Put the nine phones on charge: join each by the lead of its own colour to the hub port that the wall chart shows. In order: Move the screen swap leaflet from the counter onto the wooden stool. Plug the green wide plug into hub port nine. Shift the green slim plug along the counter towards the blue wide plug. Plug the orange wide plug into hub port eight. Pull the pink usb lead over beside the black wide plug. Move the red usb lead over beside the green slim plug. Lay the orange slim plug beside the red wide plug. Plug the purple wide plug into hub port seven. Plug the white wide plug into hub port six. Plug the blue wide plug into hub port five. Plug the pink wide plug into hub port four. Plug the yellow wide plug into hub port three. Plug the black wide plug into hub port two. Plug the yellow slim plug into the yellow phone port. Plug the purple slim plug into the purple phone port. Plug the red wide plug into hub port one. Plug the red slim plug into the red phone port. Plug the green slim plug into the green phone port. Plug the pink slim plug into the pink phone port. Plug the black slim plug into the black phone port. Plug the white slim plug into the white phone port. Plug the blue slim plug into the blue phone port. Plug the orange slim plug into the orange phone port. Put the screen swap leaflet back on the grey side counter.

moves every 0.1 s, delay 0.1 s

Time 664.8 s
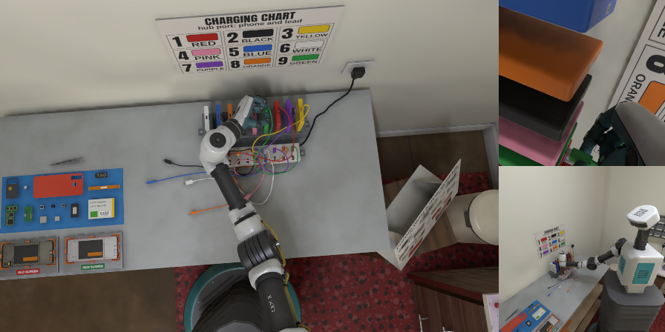C580 R515772337591540512486503599000t520537605i519557608m507545562r490543556l478542551e504750235

Rt501504499i501494497
Rt500504499
Rt500505498
hold
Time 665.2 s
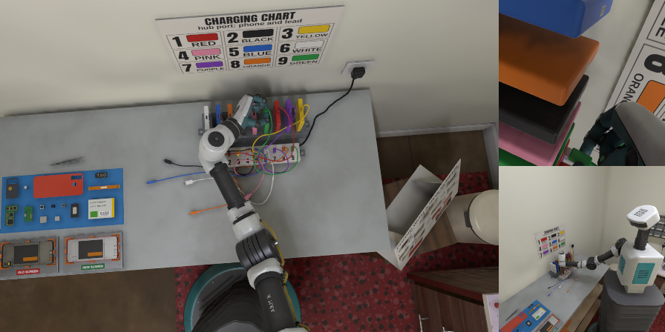C580 R514771337591540511487502599001t520535606i518557608m507545562r490543555l478542551e504750235

hold
hold
hold
R500502499496500499500t500507497i502493496r500500501
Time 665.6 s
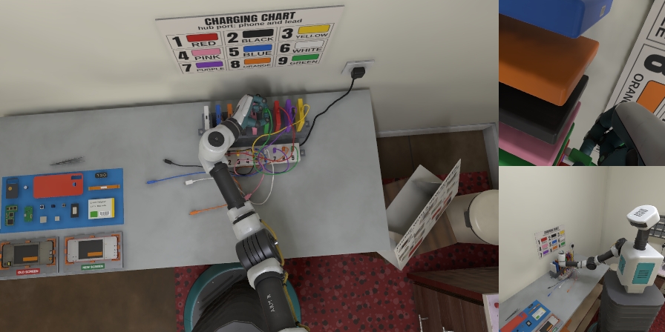C580 R514771337591540511487502599001t520535606i518557608m507545562r490543555l478542551e504750235

R500503499493500498500t500509496i502491495
R499503500i502490494
R499504499498500500500t500510496
R500505498498500500500t501511495i502489493r500500499
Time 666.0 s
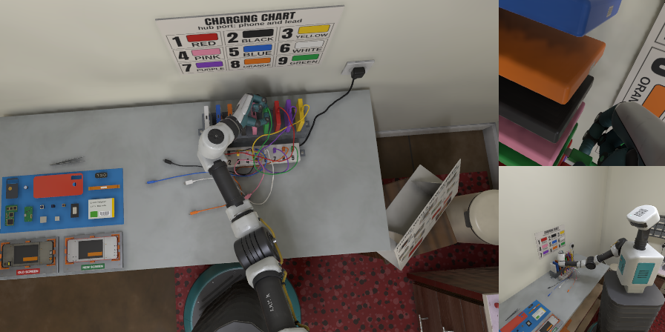C580 R514772338592539509487509599001t519535606i519557608m507545562r490543556l478542551e502748236

R501506498497499499500t501513493i502487492
R501507498497498499500t502514492i502485490
R501508497498498500500t503516491i501483489
R501507496499498500500t504518490i502482488
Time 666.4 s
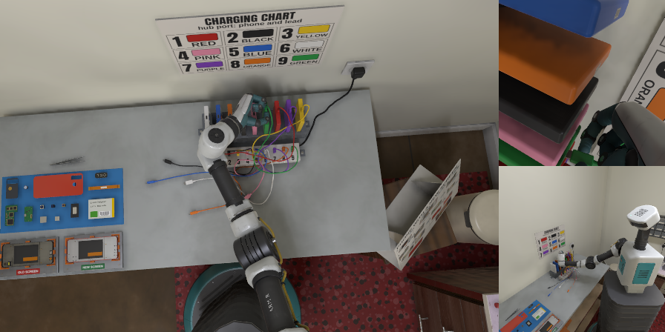C580 R515773338592539509486512598000t518536605i520557607m507545562r490543556l478542551e502748237

R501507497t504520488i504480487
R501507497t504519489
hold
hold
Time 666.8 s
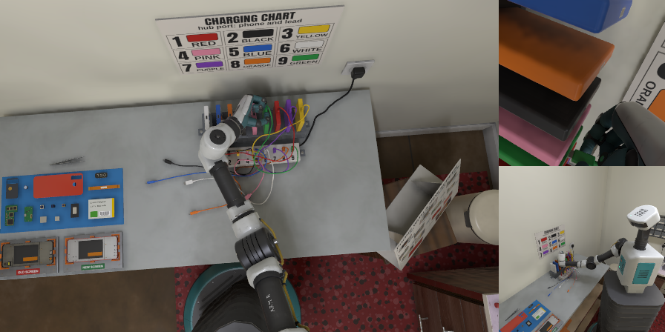C580 R515773337591539510484512598000t517537605i518557607m507545562r490543556l478542551e503749236

R501507497501497500500t505520488i505479486
R501507496504495500500t505521488
R501508495505497500500
R501508496505502500500i505479485
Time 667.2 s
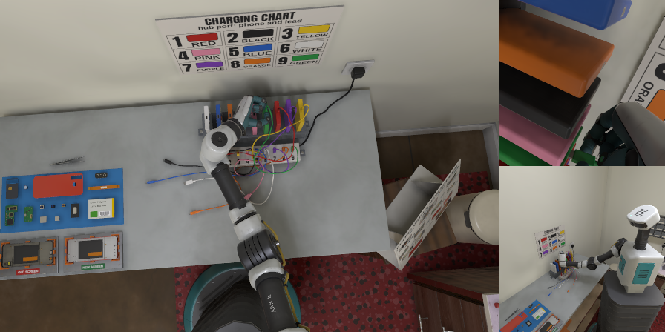C580 R515773338591539515480509598000t517537604i518557607m507545562r490543556l478542551e505751234

R500508496504506500500
R500508496502508500500
R500509497501504500500
R500509497500499500500
